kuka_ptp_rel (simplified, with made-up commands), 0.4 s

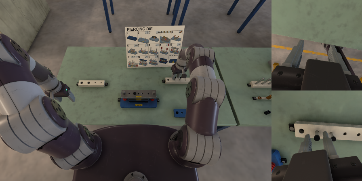R joints 12 67 20 52 0 41 -26, 563 -296 925, 1 0 -100, 24 -97 0, 31. L joints 35 11 46 98 0 26 -35, 331 379 1054, -1 0 -100, 0 -100 0, 63. Torso joints 872. Base. Head -1 61. Camera 9 -1 1730, 48 -1 -88, -1 -100 0

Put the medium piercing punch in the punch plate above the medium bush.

R: PTP_REL {A1 -0.03, A2 0.34, A3 -0.23, A4 -0.32, A5 -0.04, A6 0.38, A7 0.05}
R: GRIP(0.0)
